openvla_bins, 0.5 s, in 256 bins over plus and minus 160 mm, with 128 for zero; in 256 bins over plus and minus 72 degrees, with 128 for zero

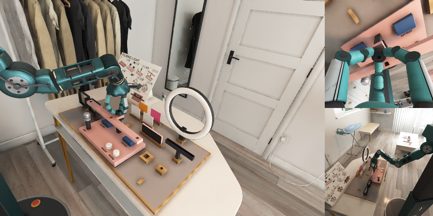R -202 13 780, -11 86 50, -20 47 -86, 23, tips 0 -20 152, 16 9 151, -18 11 152. Base. Camera 595, 11 -85 -51

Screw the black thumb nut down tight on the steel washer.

128 128 128 129 120 124 51 128 117 132 142 136 135 113 137 136 128 128 128
